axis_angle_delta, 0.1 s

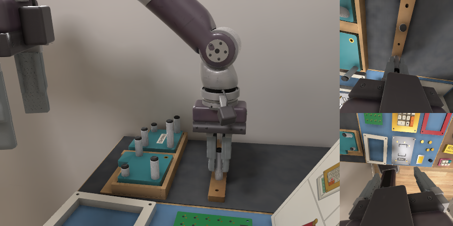R 306 -214 1087, 0 0 -100, 0 -100 0, 94. L 571 -1 899, 1 0 -100, 97 -26 0, 15. Camera 456 -548 1203, 4 94 -34, 100 -5 -3

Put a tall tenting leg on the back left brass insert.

right position: 0.0 0.0 0.0; rotation: -0.54 -0.84 0.00 0.1
left position: 0.0 0.0 0.6; rotation: 0.02 0.03 1.00 1.0; gripper: 0.0
